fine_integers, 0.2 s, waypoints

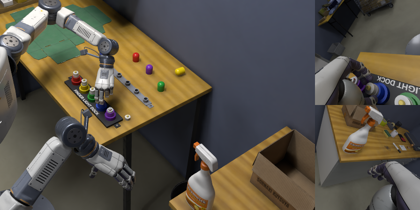R 565 -268 306, 0 0 -100, 100 0 0, 96, tips 15 -12 123, 21 106 124, 4 106 125, -13 107 122, -28 104 102. L 398 319 72, -1 -3 -100, -3 100 -3, 30, tips 15 -25 124, 24 -69 126, 6 -69 125, -10 -40 61, -22 -40 55. Base. Camera 747 -1085 1393, -5 73 -69, 99 12 5
56473,-26790,30647,-22215,-22213,-1,9600,1494,-1202,12307,2112,10564,12424,395,10632,12533,-1255,10667,12163,-2815,10435,10223,39843,31868,7193,524,-31281,400,2960,1480,-2451,12412,2412,-6946,12552,589,-6875,12527,-1031,-4031,6091,-2177,-4034,5527,0,0,0

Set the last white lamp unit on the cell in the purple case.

56463,-26785,30660,-22211,-22220,-8,9600,1492,-1200,12307,2112,10562,12425,393,10631,12533,-1256,10666,12164,-2816,10434,10224,40874,31602,9493,526,-31291,400,3483,1512,-2180,12415,2412,-7170,12554,668,-7181,12551,-1031,-4023,6213,-2095,-3909,5791,5,-4,-2
